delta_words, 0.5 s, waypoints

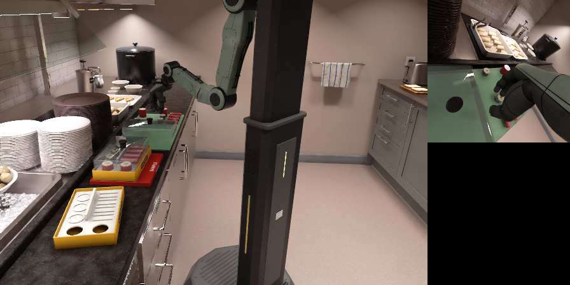R -286 512 1735, 1 100 -1, -61 1 79, 36, tips 20 29 149, 30 83 150, 8 84 150, -13 48 80. Base. Camera 1510, 1 37 93, 100 -2 0

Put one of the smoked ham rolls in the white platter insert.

R right 40 down 16 away 104 tipaway 1 cw 21 close 1t500500500i500500500m500500500r500500499 B500500500
